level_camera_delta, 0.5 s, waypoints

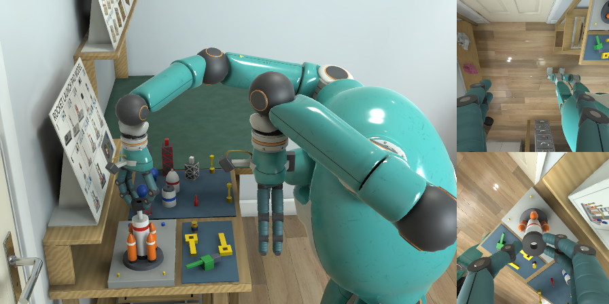R -215 748 1254, 0 100 0, -79 0 61, 31, tips 0 -24 145, 12 23 146, -12 24 147. L 67 572 887, 0 100 0, -1 0 100, 126, tips 0 75 145, 12 -74 147, -12 -74 147. Base. Camera 941, 0 44 90, 100 0 0

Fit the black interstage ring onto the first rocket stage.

R500515501499500500485t500510497i500494498m500491498 L500500500 B500500500
